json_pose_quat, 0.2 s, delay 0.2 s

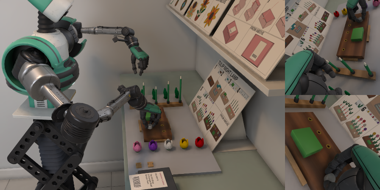R 420 -10 59, -2 7 -100, 79 61 3, 11, tips 16 33 124, 24 57 125, 6 60 125, -10 43 56, -22 42 51. L 354 322 185, -6 -7 -100, -71 70 -1, 12, tips 15 -28 124, 15 -66 125, 6 -44 74, -10 -40 66, -22 -39 60. Base. Camera 456 -1187 723, -5 91 -40, 100 4 -2
{"right": {"position": [0.420, -0.010, 0.059], "rotation": [0.021, -0.442, -0.896, -0.026], "gripper": 0.011, "thumb": [0.016, 0.033, 0.124], "index": [0.024, 0.057, 0.125], "middle": [0.006, 0.060, 0.125], "ring": [-0.010, 0.043, 0.056], "little": [-0.022, 0.042, 0.051]}, "left": {"position": [0.354, 0.322, 0.185], "rotation": [0.040, 0.387, -0.921, 0.021], "gripper": 0.012, "thumb": [0.015, -0.028, 0.124], "index": [0.015, -0.066, 0.125], "middle": [0.006, -0.044, 0.074], "ring": [-0.010, -0.040, 0.066], "little": [-0.022, -0.039, 0.060]}, "base": [0.000, 0.000, 0.000]}

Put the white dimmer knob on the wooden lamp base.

{"right": {"position": [0.420, -0.012, 0.050], "rotation": [0.023, -0.443, -0.896, -0.022], "gripper": 0.000, "thumb": [0.020, 0.066, 0.109], "index": [0.021, 0.041, 0.119], "middle": [0.005, 0.045, 0.118], "little": [-0.021, 0.041, 0.052]}, "left": {"position": [0.355, 0.322, 0.184], "thumb": [0.015, -0.027, 0.125], "middle": [0.006, -0.043, 0.075], "ring": [-0.010, -0.041, 0.066]}}
